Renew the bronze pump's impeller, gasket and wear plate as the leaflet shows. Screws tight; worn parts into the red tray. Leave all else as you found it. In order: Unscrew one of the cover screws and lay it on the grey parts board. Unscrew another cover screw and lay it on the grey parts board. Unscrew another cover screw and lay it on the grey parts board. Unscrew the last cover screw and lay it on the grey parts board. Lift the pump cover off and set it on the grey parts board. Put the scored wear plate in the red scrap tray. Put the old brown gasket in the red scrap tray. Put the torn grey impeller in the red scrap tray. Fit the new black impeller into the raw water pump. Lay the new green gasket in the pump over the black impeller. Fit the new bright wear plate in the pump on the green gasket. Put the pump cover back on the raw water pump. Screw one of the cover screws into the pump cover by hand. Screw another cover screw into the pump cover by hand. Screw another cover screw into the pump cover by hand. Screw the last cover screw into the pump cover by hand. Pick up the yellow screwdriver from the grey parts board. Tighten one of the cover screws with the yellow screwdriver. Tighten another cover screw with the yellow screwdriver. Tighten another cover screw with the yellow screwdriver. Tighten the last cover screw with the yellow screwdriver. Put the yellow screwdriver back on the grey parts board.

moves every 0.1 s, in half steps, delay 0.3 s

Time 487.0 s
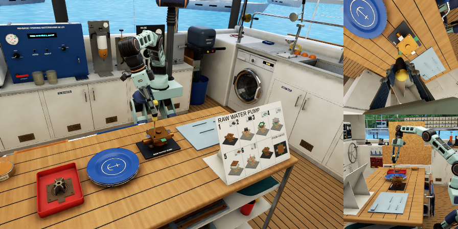C529 R483616474535594497508500600033e478557563

R502504504502568500500
R502504502504570500500
R502504502504572500500
R504504502504570500500e542482533
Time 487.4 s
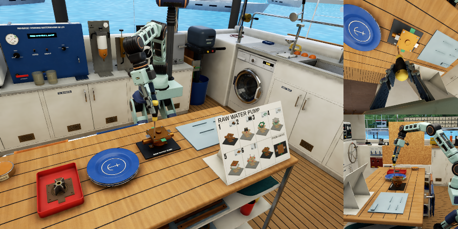C529 R483616475529593480554501584033e484546575

R502504502504570498500
R504504502504572498500
R504504502504572498500
R504504502502560498500
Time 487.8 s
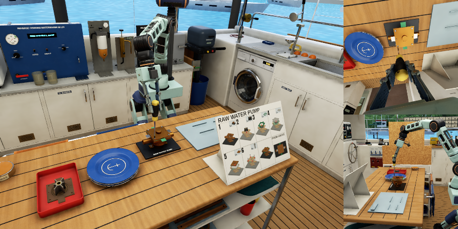C529 R483616475516593468588501547033e492541583

R504504500502546498500
R502504500502530498500
hold
R502504500
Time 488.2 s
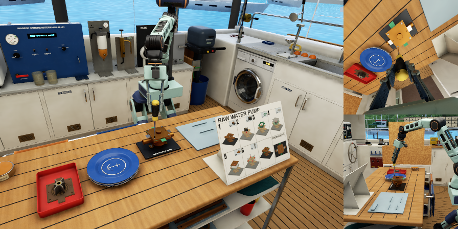C529 R484616475501593464600500503033e498541586

hold
R502504500502506498500
R504504500502520498500
R504504500502536498500
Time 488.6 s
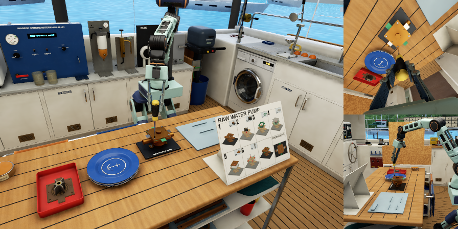C529 R484616475498593464600500496033e499541586

R506506500502546500500
R504506498502554498500
R504506498502558498500
R504506498502554500500
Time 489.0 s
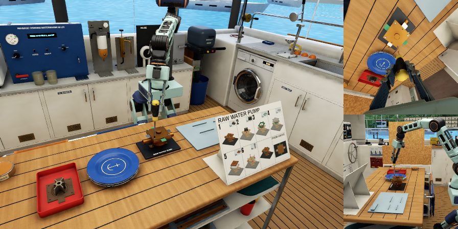C529 R484616475493593465598500480033e503542586

R504506498502546500500
R502506498500538500500
R502506500500524500500
R502506500502512500500
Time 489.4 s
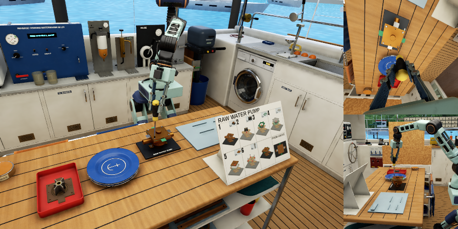C529 R485616475481594470584500445032e510546582

R500504500502506498500
hold
R502506500502502500500
R502504500502494500500e504502500
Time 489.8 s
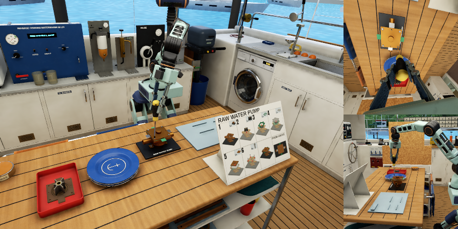C529 R485616475477593473576500435032e512548581

R500502500502486500500
R500484502502486500500
R500466504502486500500
R497464512502466500500
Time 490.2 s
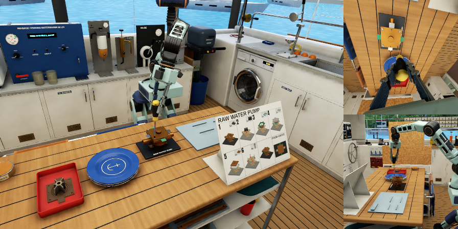C529 R485616475478593472578499437032e511547582

R489480521500440500500
R484490529500422500500
R484496531500414500500
R484498531500412500500
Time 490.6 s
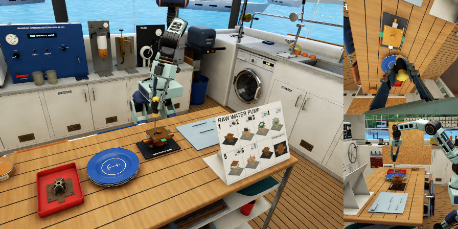C529 R484611477484594469589500455032e505542587

R484498531500410500500
R484498531502410500500
R484500529502410500500
R486502527500414500500
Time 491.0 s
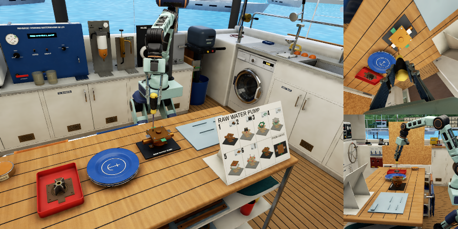C529 R481610483506594466599500516032e492536594

R486504525500418500500
R489512519500440500500
R495524510500464500500
R498518504500484500500
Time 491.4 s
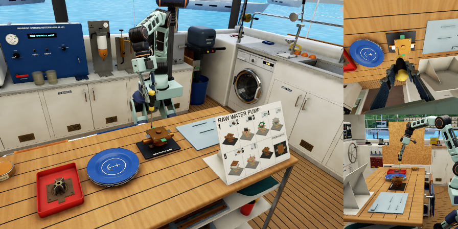C529 R478610490526594477568500573032e484538589

hold
hold
hold
R490500501
